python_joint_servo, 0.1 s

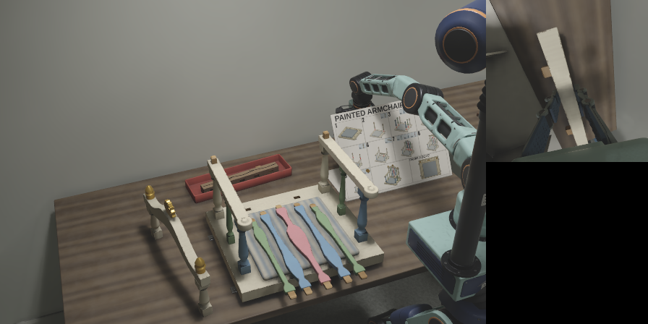R joints 8 81 21 32 -33 61 -81, 771 -70 -5, 16 -15 -98, 99 0 16, 31. Torso joints 301. Base. Camera -862 884 1169, 80 -23 -56, -31 -95 -5
arm.servo_j([0.139, 1.415, 0.366, 0.559, -0.569, 1.063, -1.417])
arm.gripper.move(0.031)
torso.move(0.301)
base.move(0.000, 0.000, 0.000)

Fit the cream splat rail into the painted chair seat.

arm.servo_j([0.148, 1.336, 0.370, 0.599, -0.558, 1.105, -1.422])
arm.gripper.move(0.001)
